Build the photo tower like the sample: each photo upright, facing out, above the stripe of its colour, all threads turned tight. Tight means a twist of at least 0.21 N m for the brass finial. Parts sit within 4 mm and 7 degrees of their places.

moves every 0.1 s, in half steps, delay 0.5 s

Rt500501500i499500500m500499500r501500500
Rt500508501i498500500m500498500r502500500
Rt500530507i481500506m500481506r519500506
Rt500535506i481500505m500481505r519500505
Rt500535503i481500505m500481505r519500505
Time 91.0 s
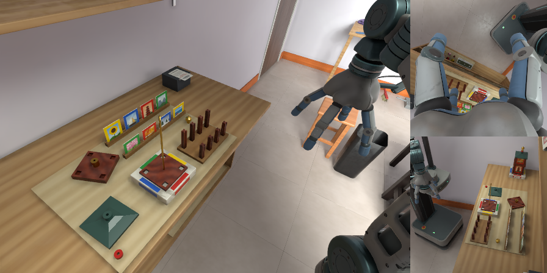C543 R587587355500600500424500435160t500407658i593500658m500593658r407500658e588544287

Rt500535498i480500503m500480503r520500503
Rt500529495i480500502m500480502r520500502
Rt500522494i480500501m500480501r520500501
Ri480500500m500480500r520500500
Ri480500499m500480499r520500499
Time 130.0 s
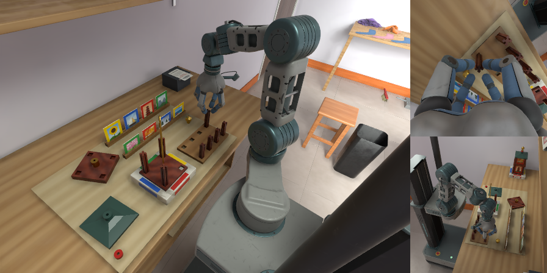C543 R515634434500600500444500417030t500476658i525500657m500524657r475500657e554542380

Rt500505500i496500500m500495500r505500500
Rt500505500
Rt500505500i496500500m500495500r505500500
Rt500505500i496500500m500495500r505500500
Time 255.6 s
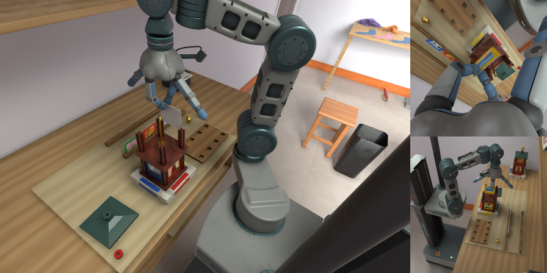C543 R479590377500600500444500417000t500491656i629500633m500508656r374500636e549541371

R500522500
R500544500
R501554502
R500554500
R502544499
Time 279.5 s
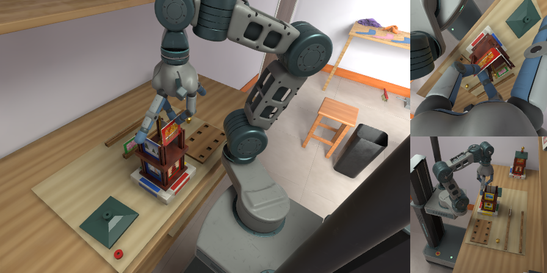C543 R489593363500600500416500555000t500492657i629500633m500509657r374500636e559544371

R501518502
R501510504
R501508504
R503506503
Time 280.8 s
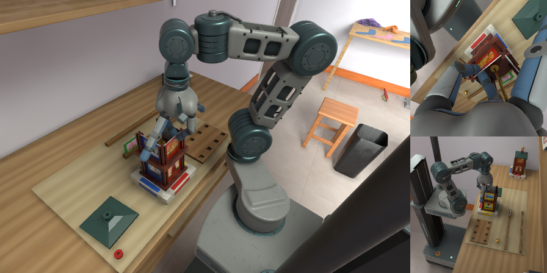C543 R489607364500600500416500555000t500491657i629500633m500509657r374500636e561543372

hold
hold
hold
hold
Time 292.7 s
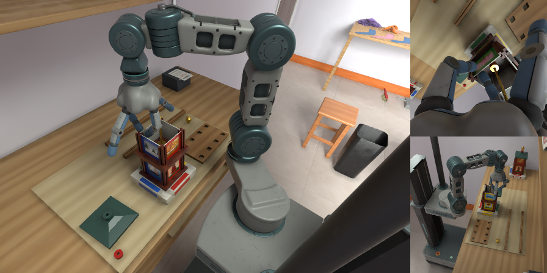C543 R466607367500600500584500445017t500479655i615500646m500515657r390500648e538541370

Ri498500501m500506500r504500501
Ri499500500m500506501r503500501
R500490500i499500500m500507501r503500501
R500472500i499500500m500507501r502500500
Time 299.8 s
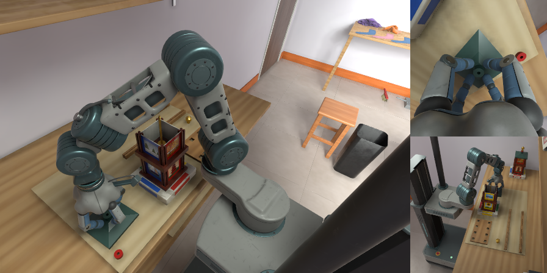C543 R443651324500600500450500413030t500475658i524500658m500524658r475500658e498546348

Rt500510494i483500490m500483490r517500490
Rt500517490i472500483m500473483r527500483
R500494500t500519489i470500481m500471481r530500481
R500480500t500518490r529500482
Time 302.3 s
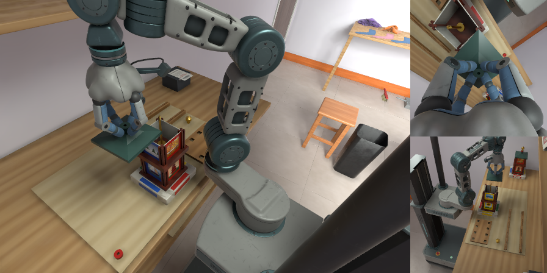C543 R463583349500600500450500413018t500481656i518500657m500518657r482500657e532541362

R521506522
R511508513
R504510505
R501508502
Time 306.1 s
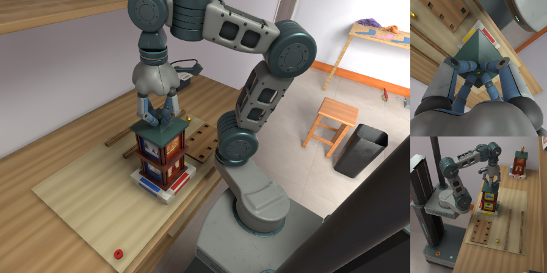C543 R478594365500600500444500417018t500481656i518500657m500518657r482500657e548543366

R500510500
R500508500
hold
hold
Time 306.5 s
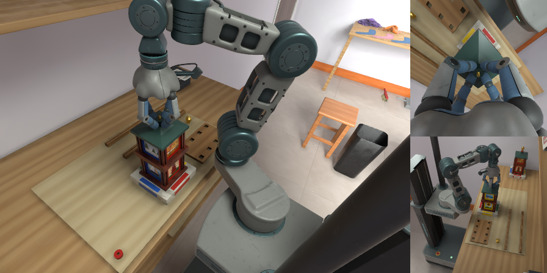C543 R477596365500600500444500417018t500481656i518500657m500518657r482500657e549543366

hold
Rt500508496i484499492m500485492r516499492
Rt500499500i499500500m500499500r501500500
Rt500498500i502500500m500502500r498500500
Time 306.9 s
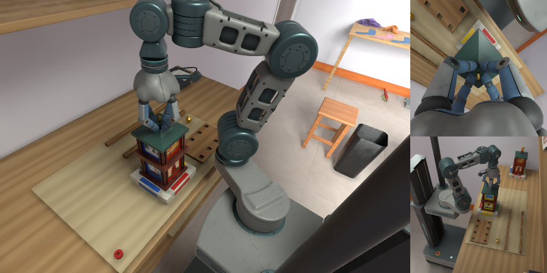C543 R477598365500600500444500417018t500481656i518500657m500518657r482500657e549543366

Rt500496500i504500500m500504500r496500500
Rt500494500i508500499m500508499r492500499
Rt500493500i508500499m500509499r492500499
Rt500496501i505500500m500506500r495500500
hold
R500490500
R500472500
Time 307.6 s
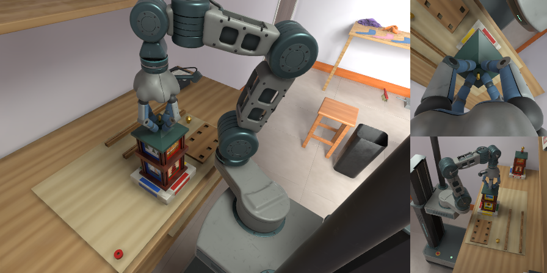C543 R477598365500600500444500417027t500476657i523500658m500522657r478500658e549543366

R501456497
R503448492
R503454481
R501470465
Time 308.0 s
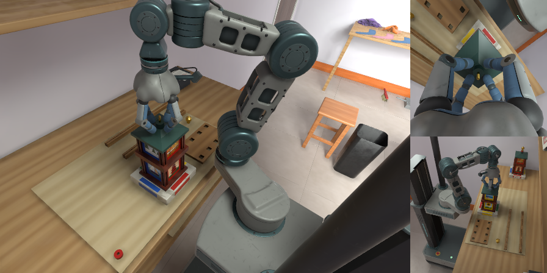C543 R477598365500600500444500417037t500472658i528500657m500528657r472500657e549543366

R496494446
R487518428
R479538420
R474554418
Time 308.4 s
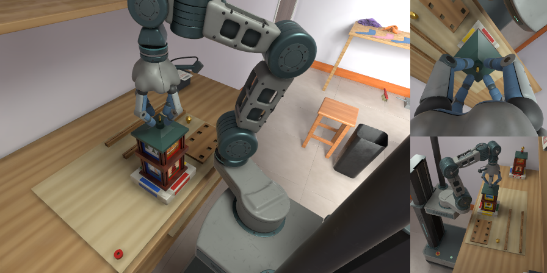C543 R478587364499600500444500417037t500472658i528500658m500528657r472500657e547543366

R472566419
R471574421
R470578424
R471582427
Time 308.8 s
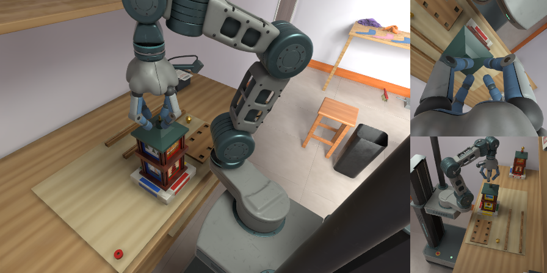C543 R476589352500600501444500417037t500472658i528500658m500528657r472500657e543543366

R472582429
R471584432
R470586435
R471588436
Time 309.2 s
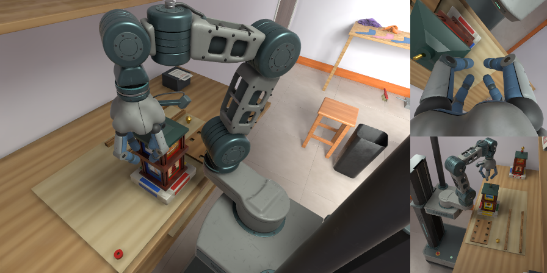C543 R470603335500600500444501417037t500472658i528500658m500528657r472500657e534542364

R474586439
R475584443
R476576451
R479566459
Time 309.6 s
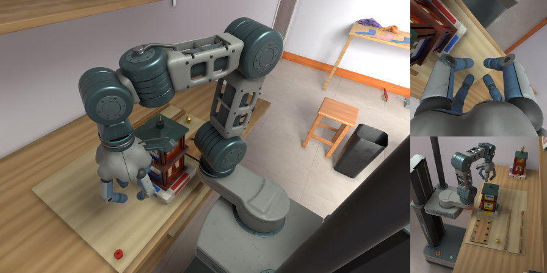C543 R464620320500600501444501417037t500472658i528500658m500528657r472500657e522541356

R484554470
R487542479
R493530488
R498520494
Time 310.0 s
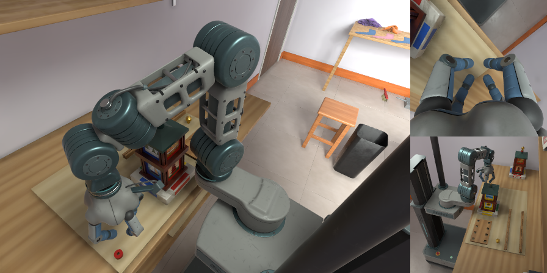C543 R459638308501600501444501417037t500472658i528500658m500528657r472500657e509541345

R500514500
hold
hold
R500500500
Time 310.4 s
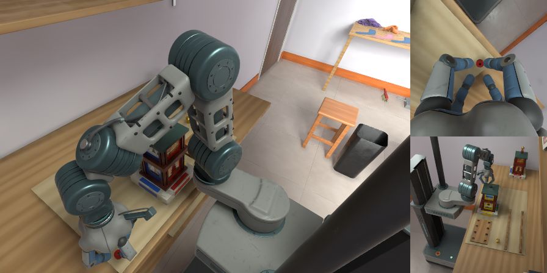C543 R456648302500600500444501417037t500472658i528500658m500528657r472500657e502543338

hold
hold
hold
R501516502
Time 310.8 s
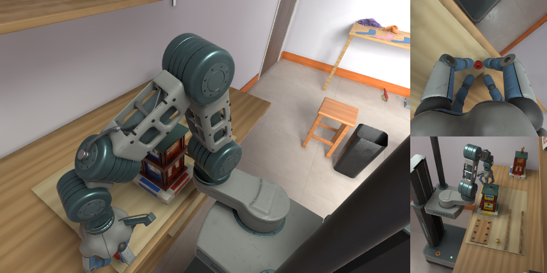C543 R455651301500600500444500417037t500472658i528500658m500528657r472500657e501543338

R501530502
R501530502
R501522502
R501512502
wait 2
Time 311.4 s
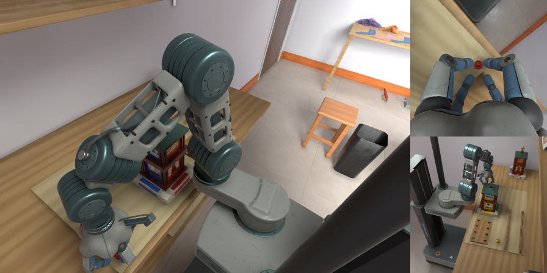C543 R456654301500600500444500417037t500472658i528500658m500528657r472500657e500544336

hold
R500500500i499500500
hold
hold
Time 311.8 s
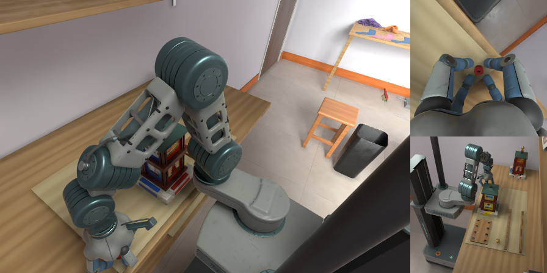C543 R456657302500600500444500417037t500472658i528500658m500528657r472500657e498544335

Rt500505500i495500500m500490500r505500500
hold
Rt500506500i495500500m500495500r505500500
Rt500506500i495500500m500496500r505500500
Rt500505500i495500500r505500500
Rt500503498i495500498m500495498r505500498
R499500498t500506498i492500497m500491497r508500497
Rt500505498i493500497m500491497
R500500500
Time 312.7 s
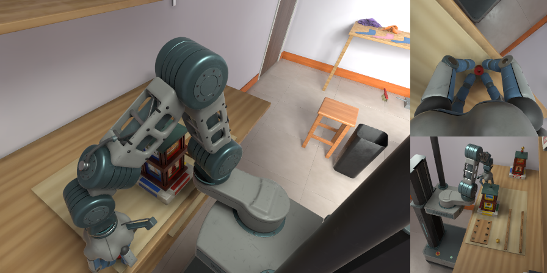C543 R456657302500600500444500417024t500477658i523500658m500520657r477500658e498544335

R500504500m500493497
R500506500
hold
R500502500
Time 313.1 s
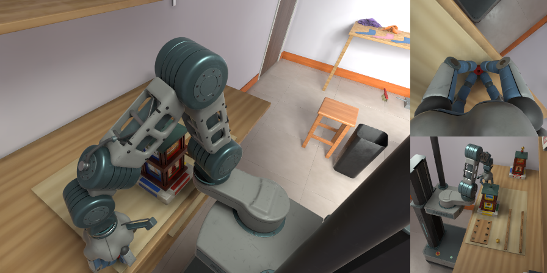C543 R456657301500600500444500417016t500482657i518500657m500517657r482500657e498544335

R500494500
R500486500
R501480502
R503476507
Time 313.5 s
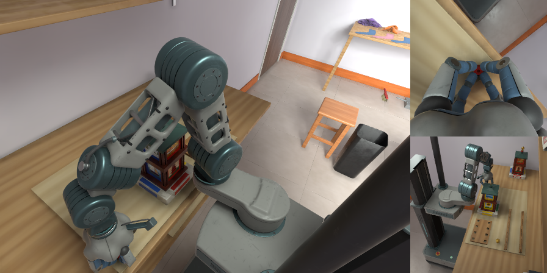C543 R456657301500600500444500417016t500482657i518500657m500517657r482500657e498544335

R504474516
R508464531
R514450546
R519434559
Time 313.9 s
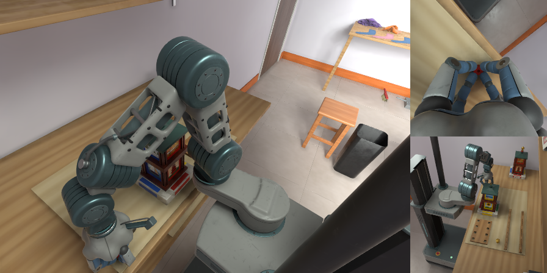C543 R456655301500600500444500417016t500482657i518500657m500517657r482500657e500544336

R520420567
R520412567
R519408565
R520404561
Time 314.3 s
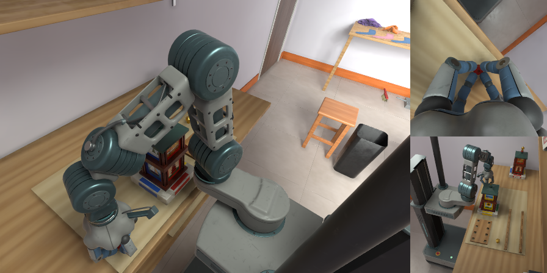C543 R457647307500600500444500417016t500482657i518500657m500517657r482500657e506542343

R518402557
R519400555
R519398553
R519400553
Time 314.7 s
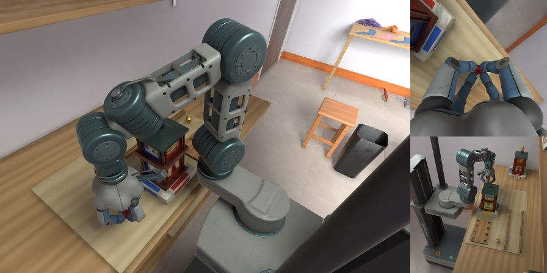C543 R462629321499600500444499417016t500482657i518500657m500517657r482500657e521541356

R519404555
R522414562e522498517
R525428570
R526446578
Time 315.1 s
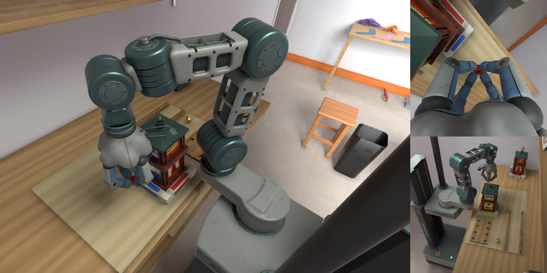C543 R466605334499600500444499417016t500482657i518500657m500517657r482500657e533542362

R526464578
R525480574
R521490565
R515498548i495499498m500493497r505499498
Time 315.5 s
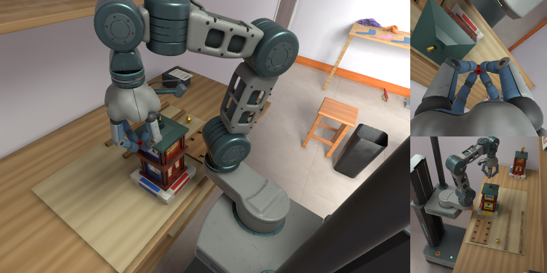C543 R471590346499600500444500417016t500482657i518500657m500517657r482500657e539542365

R508502531
R505506519
R504510509
R501510502
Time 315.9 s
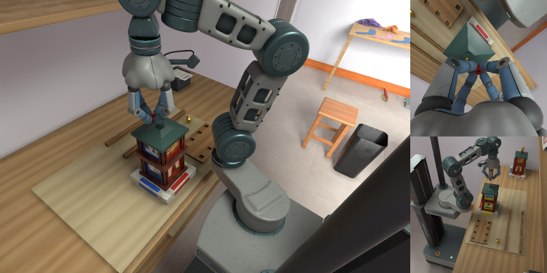C543 R476584361500600500444499417016t500482657i518500657m500517657r482500657e545542366

hold
R499502498
hold
Ri495499498r505499498
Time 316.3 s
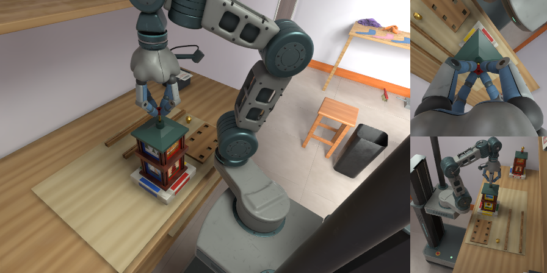C543 R478586366500600500444500417016t500482657i518500657m500517657r482500657e547542366

Ri495499498r505499498
Ri495499498r505499498
Ri495499498r505499498
Ri495499498r505499498
Ri495499498r505499498
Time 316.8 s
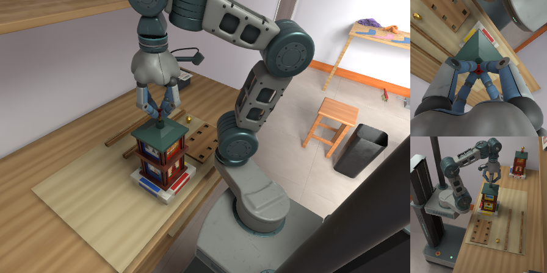C543 R478586365500600500444500417016t500482657i518500657m500517657r482500657e547542366

R500502500i495499498r505499498
R500504500i495499497r505499497
R500508500i495499497r505499497
R500510500i495499498r505499498
R500510500i495499498r505499498
R500508500i495499498m500492496r505499498
R500508500i495498498r505498498
R500510500i495498498r505498498
R500510500i495498498r505498498
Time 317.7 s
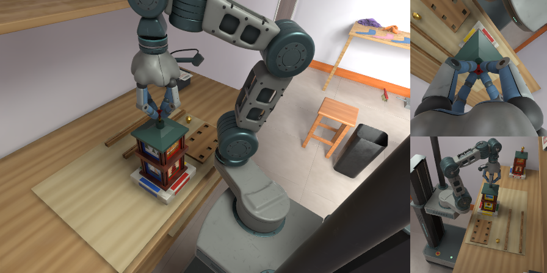C543 R478588365500600500444500417016t500482657i518500657m500517657r482500656e547542366

R500510500i495498498r505498498
R500510500i495498498r505498498
R500510500i495498498r505498498
R500508500i495498498r505498498
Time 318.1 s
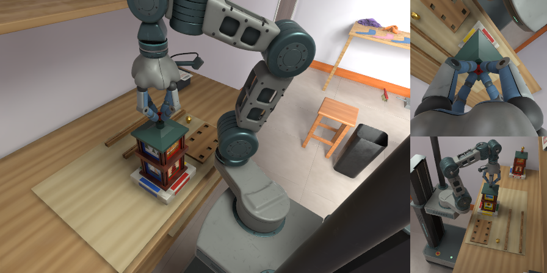C543 R478590365500600500444500417016t500482657i518500657m500517657r482500657e548542366

R500508500i495498498m500493497r505498498
Ri495498498r505498498
Ri495498498r505498498
Ri495498498r505498498
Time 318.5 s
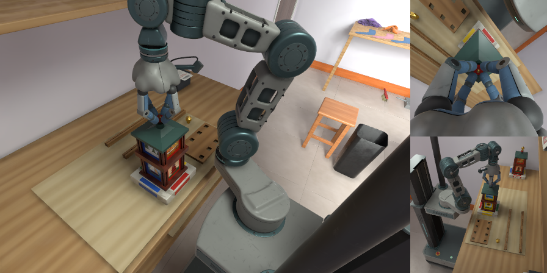C543 R477592365500600500444500417016t500482657i518500657m500517657r482500657e548542366

Ri495498498r505498498
Ri495498498r505498498
Rt500502499i498499499m500496498r502499499
Rt500499500i500500499m500499500r500500499
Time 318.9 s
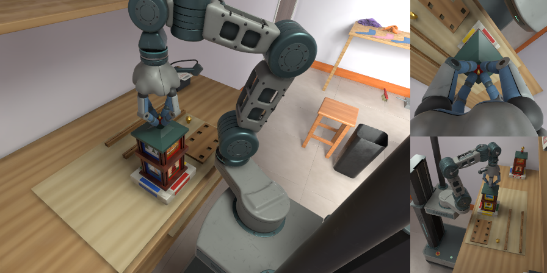C543 R478593365500600500444500417016t500482657i518500657m500517657r482500657e548542366

Rt500498500i502500500m500502500r498500500
Rt500496500i504500500m500504500r496500500
Rt500490500i511500501m500512500r489500501
Rt500489500i512500500m500514500r488500500
Ri509500500m500511500r491500500
hold
Rm500502500
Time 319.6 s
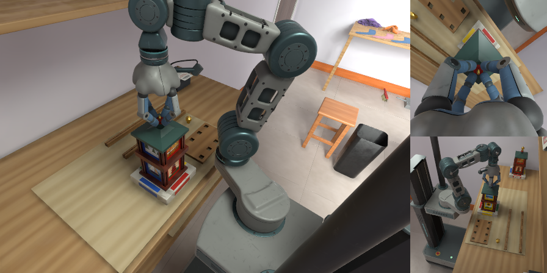C543 R477593365500600500444500417020t500479657i520500657m500518657r480500657e548542366

hold
R500490500
R500474500
R500464500
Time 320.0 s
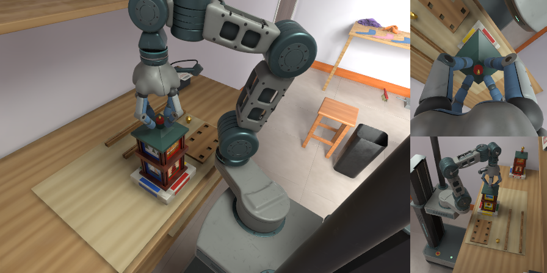C543 R477593365500600500444500417044t500469657i531500657m500532657r469500657e548542366

R500466500
R498478507
R497490519
R496502538
R495510562
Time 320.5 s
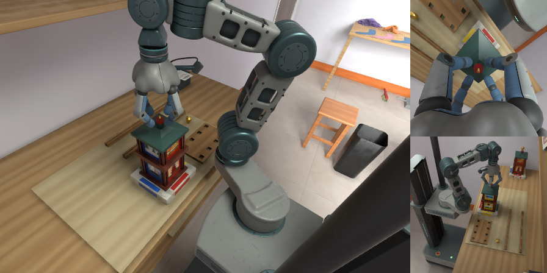C543 R478589365500600500444500417044t500468657i531500657m500532657r469500657e547542366

R492518583
R493526595
R500538597
R510550591
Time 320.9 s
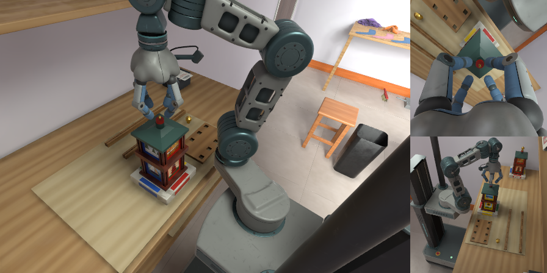C543 R477586368500600500444500417044t500468657i531500657m500532657r469500657e546542366

R520562583
R529574574
R535580572
R538582569
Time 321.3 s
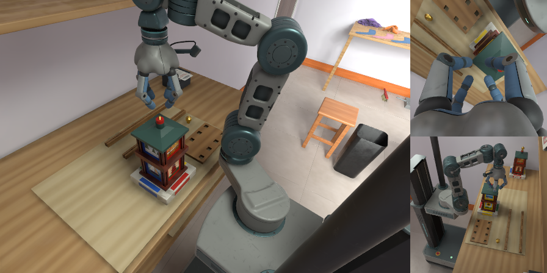C543 R476590385500600500444500417044t500468657i531500657m500532657r469500657e543541367

R536584570
R535582572
R530580576502504499500
R529578579502510499500
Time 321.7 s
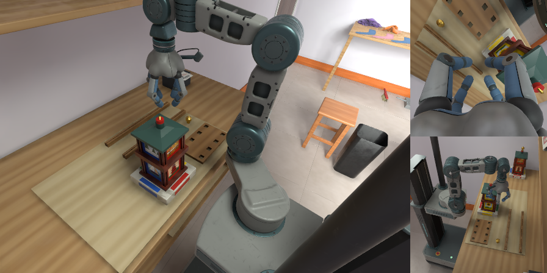C543 R480604402500600499444500417044t500468657i531500657m500532657r469500657e545541370

R525572580503520501500
R522566577503532501500
R518556568502536499500
R512546558502532499500
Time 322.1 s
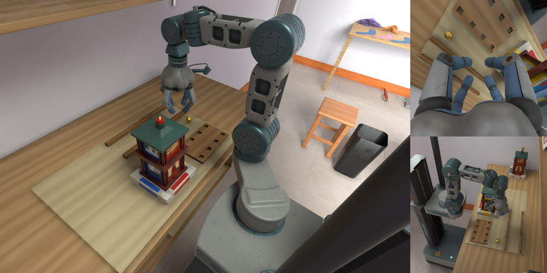C543 R488621417500600499444499417044t500468657i531500657m500532657r469500657e543541376

R509536546503524501500
R506526532503518501500
R503520518
R500516506500504500500
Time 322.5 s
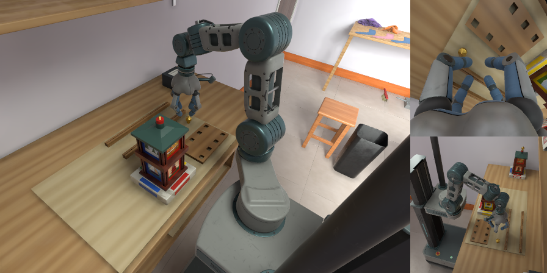C543 R493636434500600499431500428044t500468657i531500657m500532657r469500657e538544386

R499510503
R500506500
hold
hold
